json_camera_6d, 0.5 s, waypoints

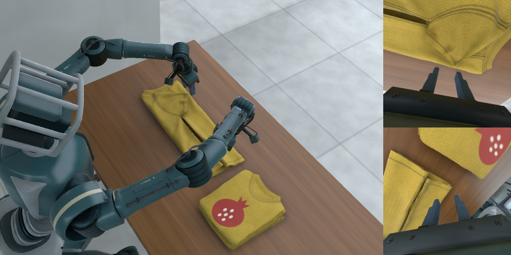R 80 94 1517, -39 74 54, -11 55 -83, 34. L -9 -154 1752, 14 53 84, -57 -65 51, 38. Base. Camera 2132, 4 -63 -78
{"right": {"position": [0.080, 0.094, 1.517], "rotation": [0.915, 0.382, 0.126, -0.114, 0.547, -0.829], "gripper": 0.034}, "left": {"position": [-0.009, -0.154, 1.752], "rotation": [-0.810, 0.548, -0.209, -0.569, -0.649, 0.505], "gripper": 0.038}, "base": [0.000, 0.000, 0.000]}

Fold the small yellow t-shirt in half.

{"right": {"position": [0.081, 0.095, 1.517], "rotation": [0.915, 0.383, 0.127, -0.114, 0.547, -0.829], "gripper": 0.034}, "left": {"position": [-0.009, -0.153, 1.752], "rotation": [-0.811, 0.547, -0.209, -0.569, -0.650, 0.504], "gripper": 0.038}, "base": [0.016, -0.060, 0.001]}
